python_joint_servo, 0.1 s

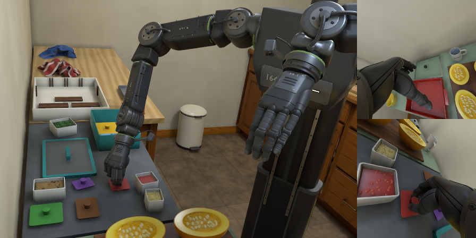R joints 29 75 -82 95 23 -6 46, 381 -378 882, 0 0 -100, 91 41 0, 12, tips 13 24 105, 20 50 105, 5 49 105, -8 34 55, -18 33 49. L joints 120 37 -112 113 74 -69 80, 528 99 1275, 0 0 -100, -100 0 0, 81, tips 13 10 103, 18 -89 104, 3 -90 105, -11 -90 102, -24 -88 86. Torso joints 917. Base. Camera 1021 268 1511, -75 -53 -40, -61 78 12
right.servo_j([0.505, 1.314, -1.433, 1.663, 0.400, -0.111, 0.805])
right.gripper.move(0.012)
right.move_thumb(0.013, 0.024, 0.105)
right.move_index(0.020, 0.050, 0.105)
right.move_middle(0.005, 0.049, 0.105)
right.move_ring(-0.008, 0.034, 0.055)
right.move_little(-0.018, 0.033, 0.049)
left.servo_j([2.096, 0.644, -1.948, 1.970, 1.292, -1.202, 1.397])
left.gripper.move(0.081)
left.move_thumb(0.013, 0.010, 0.103)
left.move_index(0.018, -0.089, 0.104)
left.move_middle(0.003, -0.090, 0.105)
left.move_ring(-0.011, -0.090, 0.102)
left.move_little(-0.024, -0.088, 0.086)
torso.move(0.917)
base.move(0.000, 0.000, 0.000)

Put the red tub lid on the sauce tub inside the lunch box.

right.servo_j([0.542, 1.342, -1.460, 1.701, 0.425, -0.124, 0.794])
right.gripper.move(0.000)
right.move_thumb(0.013, 0.037, 0.101)
right.move_index(0.019, 0.044, 0.103)
right.move_middle(0.005, 0.044, 0.103)
right.move_ring(-0.008, 0.034, 0.052)
right.move_little(-0.018, 0.033, 0.048)
